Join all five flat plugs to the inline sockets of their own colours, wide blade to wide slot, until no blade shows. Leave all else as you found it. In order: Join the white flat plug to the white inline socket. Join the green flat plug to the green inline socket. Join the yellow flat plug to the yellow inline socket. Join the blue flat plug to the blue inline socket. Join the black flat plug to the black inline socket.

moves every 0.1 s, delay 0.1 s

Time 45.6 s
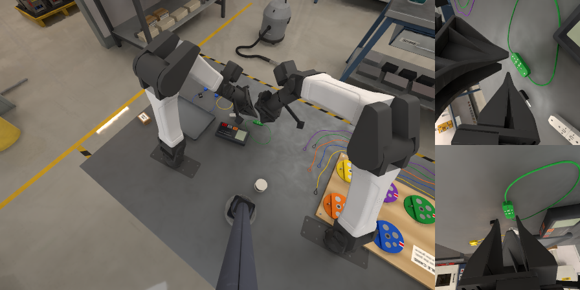C562 R551653363454588512462493408026 L542650368578562497438578503000

hold
R500496497499500501487 L497500497499502502514
R500494495496505501500 L490507502501500508500
R501489493493513501485 L481516509504498516518
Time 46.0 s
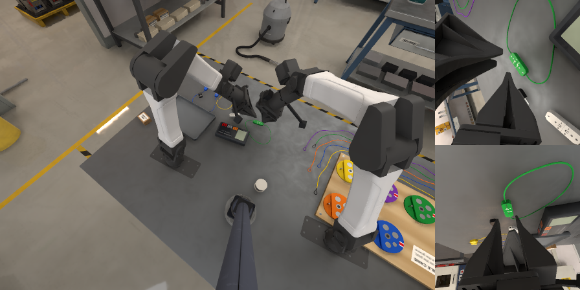C562 R552652362455588511462492408015 L541650367577564496437577502011

R502478495491523503500 L469520525509495527500
R503467497490532505500 L459520542514493536500
R503459503491538508500 L452515558517492543500
R503457507492542510500 L445510565518493548500
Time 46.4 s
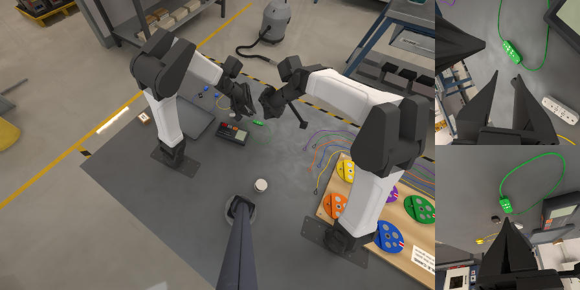C562 R552649362455588512453488412000 L538652371570571500429570504029

R503460507492543511500 L442506565517496550500
R503464508491544513500 L442502563515498551500
R503468511492544514500 L450502559512499547500
R504473513493543515500 L459502554509500540500
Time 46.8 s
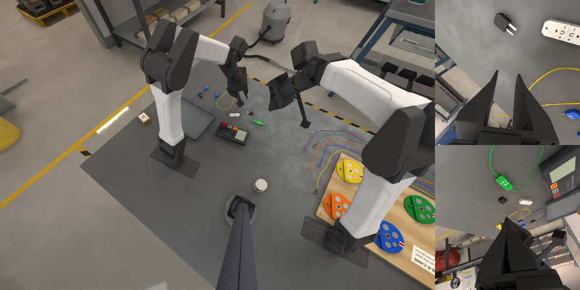C562 R554636363453585524425476439000 L528651395536590523407535508029

R506483509494538513500 L471507542505500531500
R507491505494533511500 L481510531
R507496502495524508500 L487512517
R505498501497516505500 L490510507498500509500
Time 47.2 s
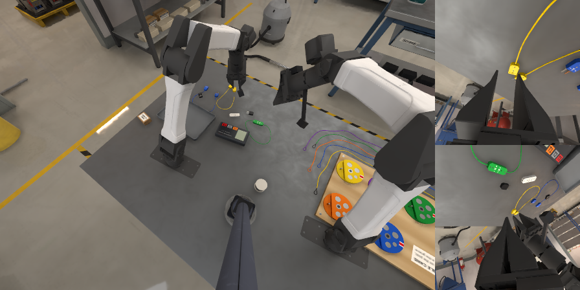C562 R556630365454581535412463471000 L522652411507594532401505509029

hold
hold
R501498503
hold
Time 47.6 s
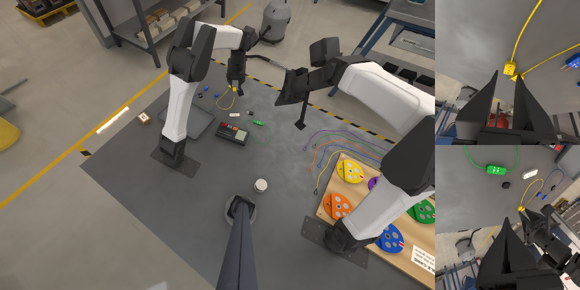C562 R557630364455581538411458483000 L520654413502595531400499509029

L497502500
L499504501500499502500
L500507502500498502500
L499510503500497502500
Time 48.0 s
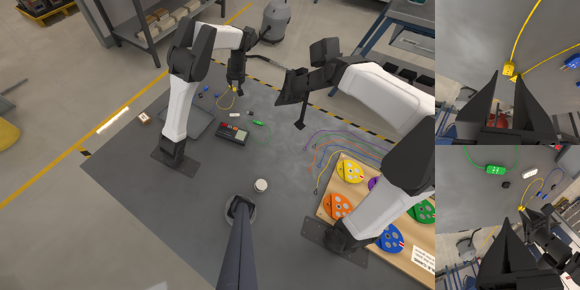C562 R557631364455581538411458484000 L520654413501595531400498509029

L497512504499496502500
L497511504
L499508504
L499505503500498501500
